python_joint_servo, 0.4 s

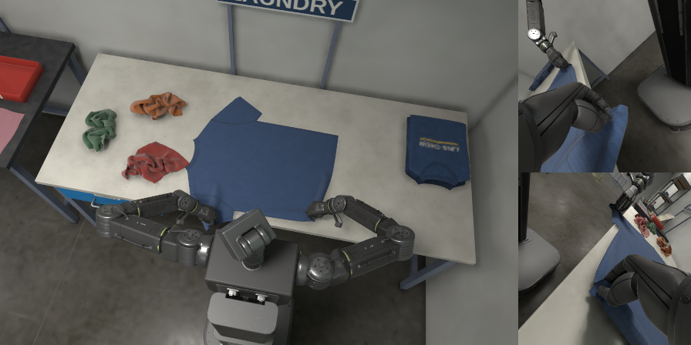R joints 83 64 -117 108 115 -36 -69, 396 -209 836, 0 0 -100, 1 100 0, 0, tips 13 40 101, 13 53 105, 2 51 105, -11 47 103, -23 47 92. L joints 55 83 -94 127 98 -38 -64, 289 236 840, 0 0 -100, 0 100 0, 0, tips 15 -40 102, 19 -51 106, 4 -50 106, -11 -44 103, -24 -44 92. Torso joints 743. Base. Camera -251 -48 2467, 45 6 -89, 18 -98 2
right.servo_j([1.441, 1.115, -2.050, 1.891, 2.007, -0.633, -1.198])
right.gripper.move(0.000)
right.move_thumb(0.013, 0.040, 0.101)
right.move_index(0.013, 0.053, 0.105)
right.move_middle(0.002, 0.051, 0.105)
right.move_ring(-0.011, 0.047, 0.103)
right.move_little(-0.023, 0.047, 0.092)
left.servo_j([0.963, 1.457, -1.649, 2.217, 1.707, -0.664, -1.109])
left.gripper.move(0.000)
left.move_thumb(0.015, -0.040, 0.102)
left.move_index(0.019, -0.051, 0.106)
left.move_middle(0.004, -0.050, 0.106)
left.move_ring(-0.011, -0.044, 0.103)
left.move_little(-0.024, -0.044, 0.092)
torso.move(0.743)
base.move(0.000, 0.000, 0.000)

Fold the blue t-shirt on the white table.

right.servo_j([1.445, 1.214, -2.100, 2.052, 1.865, -0.586, -1.093])
right.move_thumb(0.018, 0.064, 0.085)
right.move_index(0.017, 0.031, 0.096)
right.move_middle(0.004, 0.041, 0.100)
right.move_ring(-0.010, 0.046, 0.102)
left.servo_j([0.900, 1.557, -1.689, 2.337, 1.614, -0.595, -1.086])
left.move_thumb(0.018, -0.067, 0.084)
left.move_index(0.016, -0.028, 0.096)
left.move_middle(0.004, -0.039, 0.100)
left.move_ring(-0.011, -0.044, 0.102)
